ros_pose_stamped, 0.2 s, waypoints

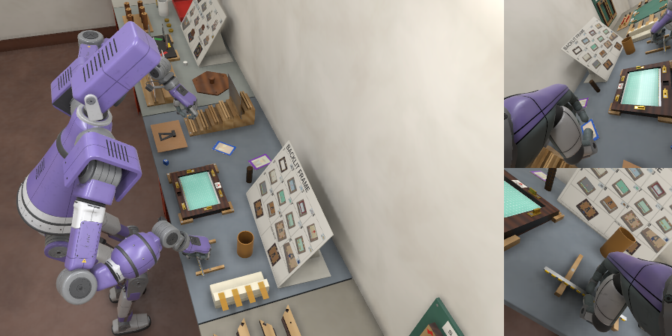R 304 -294 8, -4 0 -100, 100 0 -4, 0, tips 17 36 106, 19 54 108, 6 43 74, -10 41 65. L 400 229 183, 6 -5 -100, -70 71 -8, 5, tips 17 -32 106, 18 -61 108, 7 -43 74, -10 -40 66. Base. Camera 150 -1142 1388, 25 63 -73, 95 -32 4
right_pose: {position: {x: 0.3042, y: -0.2942, z: 0.0078}, orientation: {x: -0.708, y: -0.706, z: 0.014, w: 0.013}}
right_gripper: {position: 0.0000}
right_thumb: {thumb_x: 0.0172, thumb_y: 0.0357, thumb_z: 0.1059}
right_index: {index_x: 0.0190, index_y: 0.0541, index_z: 0.1076}
right_middle: {middle_x: 0.0063, middle_y: 0.0433, middle_z: 0.0736}
right_ring: {ring_x: -0.0099, ring_y: 0.0407, ring_z: 0.0653}
left_pose: {position: {x: 0.3999, y: 0.2289, z: 0.1826}, orientation: {x: -0.380, y: 0.924, z: -0.037, w: 0.017}}
left_gripper: {position: 0.0050}
left_thumb: {thumb_x: 0.0170, thumb_y: -0.0325, thumb_z: 0.1060}
left_index: {index_x: 0.0179, index_y: -0.0615, index_z: 0.1077}
left_middle: {middle_x: 0.0066, middle_y: -0.0434, middle_z: 0.0741}
left_ring: {ring_x: -0.0101, ring_y: -0.0400, ring_z: 0.0660}
base: {forward: 0.0000, left: 0.0000, turn_left: 0.000}

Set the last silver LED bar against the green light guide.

right_pose: {position: {x: 0.3041, y: -0.2942, z: 0.0075}, orientation: {x: -0.705, y: -0.709, z: 0.012, w: 0.011}}
right_gripper: {position: 0.0007}
right_thumb: {thumb_x: 0.0172, thumb_y: 0.0387, thumb_z: 0.1049}
right_index: {index_x: 0.0190, index_y: 0.0511, index_z: 0.1066}
right_middle: {middle_x: 0.0063, middle_y: 0.0433, middle_z: 0.0710}
right_ring: {ring_x: -0.0099, ring_y: 0.0406, ring_z: 0.0637}
left_pose: {position: {x: 0.3998, y: 0.2281, z: 0.1818}, orientation: {x: -0.382, y: 0.923, z: -0.038, w: 0.018}}
left_thumb: {thumb_x: 0.0170, thumb_y: -0.0324, thumb_z: 0.1060}
left_index: {index_x: 0.0177, index_y: -0.0615, index_z: 0.1077}
left_middle: {middle_x: 0.0065, middle_y: -0.0434, middle_z: 0.0742}
left_ring: {ring_x: -0.0101, ring_y: -0.0400, ring_z: 0.0661}
base: {forward: -0.0002, left: 0.0002, turn_left: 0.000}
